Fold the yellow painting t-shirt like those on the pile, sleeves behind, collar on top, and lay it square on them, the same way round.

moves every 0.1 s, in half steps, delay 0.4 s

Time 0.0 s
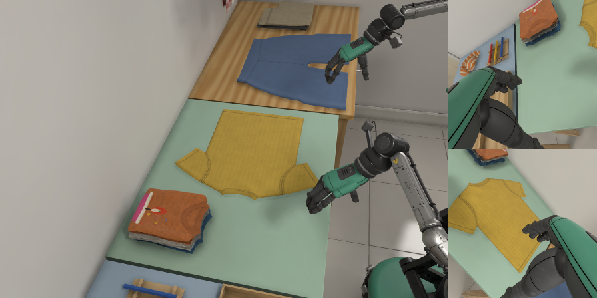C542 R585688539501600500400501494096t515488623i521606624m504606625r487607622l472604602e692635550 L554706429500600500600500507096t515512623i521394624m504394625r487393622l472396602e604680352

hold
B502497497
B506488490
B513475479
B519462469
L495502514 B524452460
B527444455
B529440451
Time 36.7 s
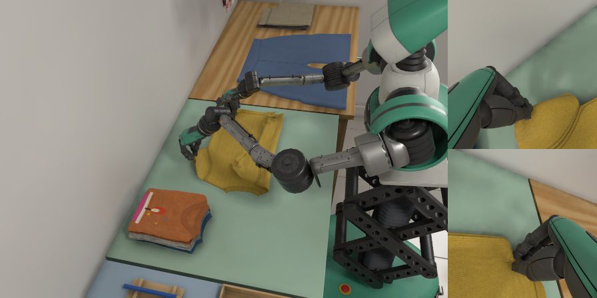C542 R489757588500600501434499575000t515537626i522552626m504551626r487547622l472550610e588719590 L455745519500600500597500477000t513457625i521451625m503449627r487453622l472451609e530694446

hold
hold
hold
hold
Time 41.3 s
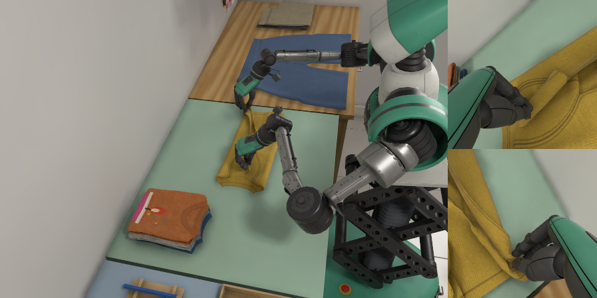C542 R504754590500600500411500454000t516541625i523553626m504550625r487547622l472549610e607709610 L501751511500600500597500477000t513457625i521451625m503449627r487453622l472451609e539704420

hold
hold
hold
R498498499500506500500
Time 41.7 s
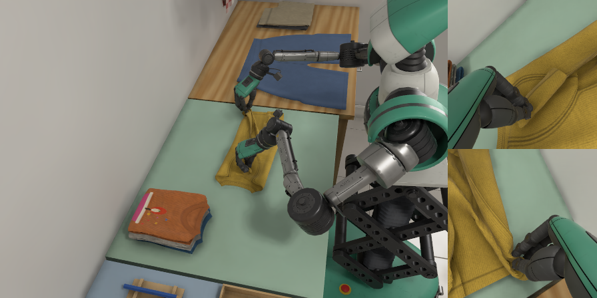C542 R504755591500600500416500446000t516541625i523553626m504550625r487547622l472549610e606709609 L501753511500600500597500477000t513457625i521451625m503449627r487453622l472451609e539704420

R497496497500512500500
R495494497500518500500
R493494498500522500500
R490492494500526500500
R490492492500528500500
R488490493500530500500e498498500
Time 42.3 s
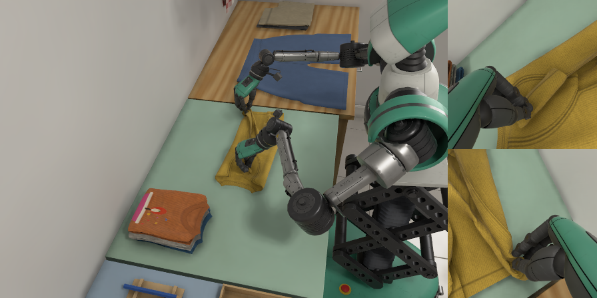C542 R504754590500600500412500452000t516541625i523553626m504550625r487547622l472549610e607709610 L501753511500600500597500477000t513457625i521451625m503449627r487453622l472451609e539704420

R488492495500534500500
R486492495500536500500
R485496496500538500500
R483496496500540500500
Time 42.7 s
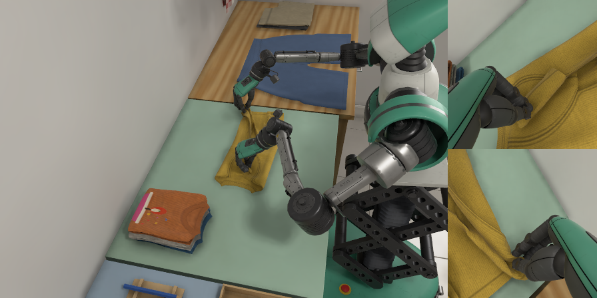C542 R501753589500600500405500470000t516541625i523553626m504550625r487547622l472549610e606710609 L501753511500600500597500477000t513457625i521451625m503449627r487453622l472451609e539704420

R483498498500540500500
R483500498500540500500
R481500498500540502500
R479502499500538502500
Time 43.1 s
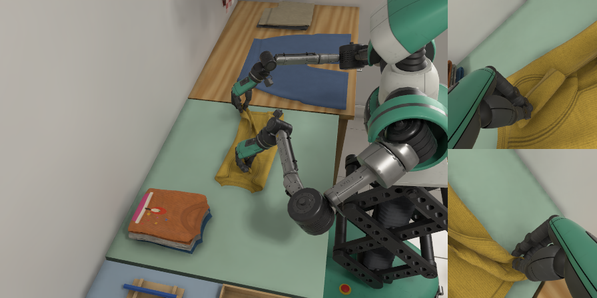C542 R499752589500600500400500493000t516541625i523553626m504550625r487547622l472549610e604711607 L501753511500600500597500477000t513457625i521451625m503449627r487453622l472451609e539704420

R480502501500536500500
R480504501502536500500
R482504500502534500500
R482506500500530500500
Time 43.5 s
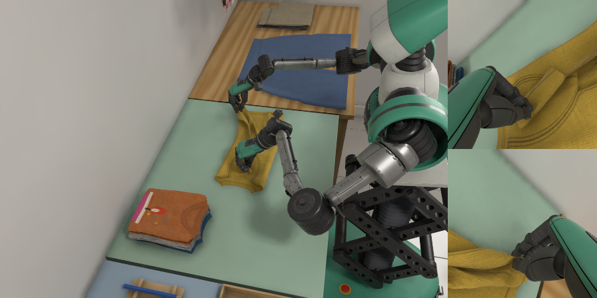C542 R495752588500600500402500521000t516541625i523553626m504550625r487547622l472549610e600715603 L501753511500600500597500477000t513457625i521451625m503449627r487453622l472451609e539704420

R482506502500526500500
R484508504500524500500
R486506503500522500500
R488504501500518500500
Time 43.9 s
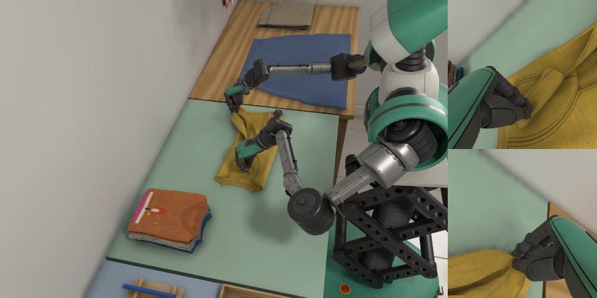C542 R491753588500600500410500544000t516541625i523553626m504550625r487547622l472549610e595717598 L501753511500600500597500477000t513457625i521451625m503449627r487453622l472451609e539704420

R490504500502514500500
hold
hold
hold
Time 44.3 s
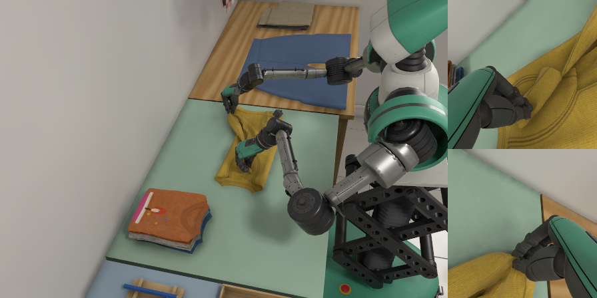C542 R488754589500600500419500558000t516541625i523553626m504550625r487547622l472549610e590717594 L501753511500600500597500477000t513457625i521451625m503449627r487453622l472451609e539704420

hold
hold
hold
R500500500498500500500t503528487i497483493m501494497r500502500l500501500
Rt501512494i498496498m500503499r500507500l498508501
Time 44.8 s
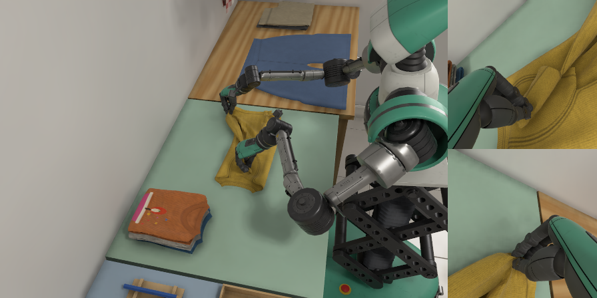C542 R487755589500600501421500562000t516541625i523553626m504550625r487547622l472549610e589717593 L501753511500600500597500477000t513457625i521451625m503449627r487453622l472451609e539704420

R499500502t499491499i498510499m500513500r499516500l499518501
R499498502500502500500t499481500i498516500m500518501r500518500l500520500
Rt500478501i498517499m500516500l501512499
R496498501t500487501i498510500r501509500l502506499
R495500503t500496500m500503500r500506500l501504499
R491500506t500501500
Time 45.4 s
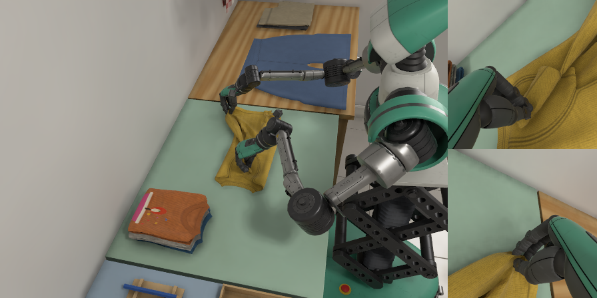C542 R487755589500600500421500562013t515534624i522561626m504563625r487561622l471566611e589717593 L501753511500600500597500477000t513457625i521451625m503449627r487453622l472451609e539704420

R489500507
R488498509i501500500
R486500510
R484498512500500502500
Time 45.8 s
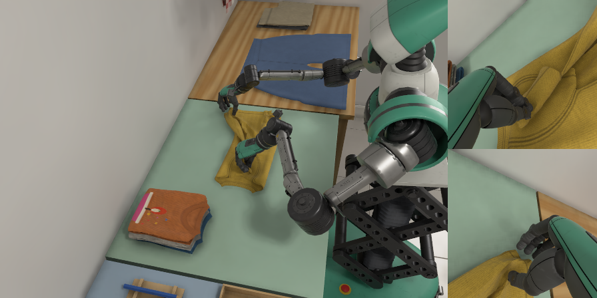C542 R485755590500600500422500562034t515522624i520571626m504571626r487571622l472573609e588717592 L501753511500600500597500477000t513457625i521451625m503449627r487453622l472451609e539704420

R482498512
R483496514
R480492513500504500500
R480486511500506500500
